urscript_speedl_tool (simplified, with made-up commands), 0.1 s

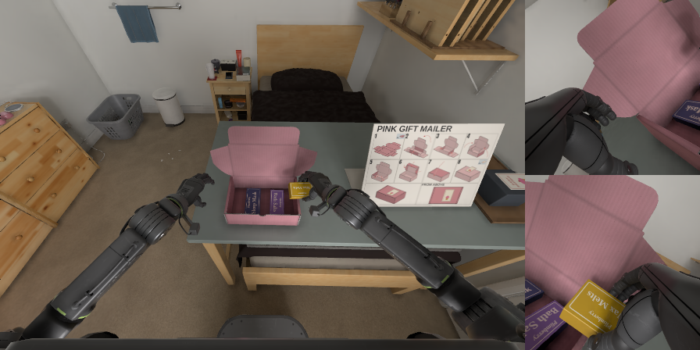R 132 513 372, -33 89 32, -10 -37 92, 45, tips 13 7 105, 18 65 105, 4 65 105, -10 64 103, -23 62 91. L -174 506 351, 17 88 45, -27 48 -84, 58, tips 12 -4 105, 18 -74 105, 4 -75 105, -10 -75 102, -23 -76 92. Base. Head 0 50. Camera 1441, 0 77 64, 100 0 0

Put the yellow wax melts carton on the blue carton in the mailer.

right: speedl(in_tool([0.196, 0.010, 0.090, -0.07, -0.24, 0.31]), a=5)
right: rq_move(159)
right: set_thumb([0.000, 0.000, 0.000])
right: set_index([0.000, 0.000, 0.000])
right: set_middle([0.000, 0.000, 0.000])
right: set_ring([0.000, 0.000, 0.000])
right: set_little([0.000, 0.000, 0.000])
left: speedl(in_tool([-0.163, -0.077, 0.090, 0.07, 0.24, 0.11]), a=5)
left: rq_move(69)
left: set_thumb([0.000, 0.000, 0.000])
left: set_index([0.000, 0.000, 0.000])
left: set_middle([0.000, 0.000, 0.000])
left: set_ring([0.000, 0.000, 0.000])
left: set_little([0.000, 0.000, 0.000])
set_base([0.000, 0.000, 0.00])
set_head([0.00, 0.00])
